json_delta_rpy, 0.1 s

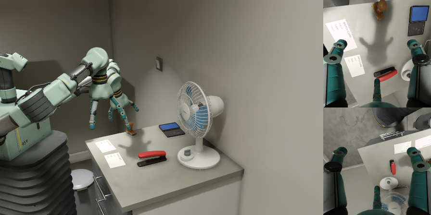R 451 34 1222, 0 0 -100, 0 100 0, 142, tips 0 -82 147, 71 41 147, -71 41 147. L 389 357 1071, 11 29 -95, 41 86 31, 142, tips 0 82 147, 71 -41 147, -71 -41 147. Camera 1065 -998 1750, -31 87 -38, 94 33 -1

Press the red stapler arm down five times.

{"left": {"position": {"x": 3.1, "y": -2.8, "z": 1.2}, "rotation": {"roll": -0.6, "pitch": 2.3, "yaw": -2.4}}}
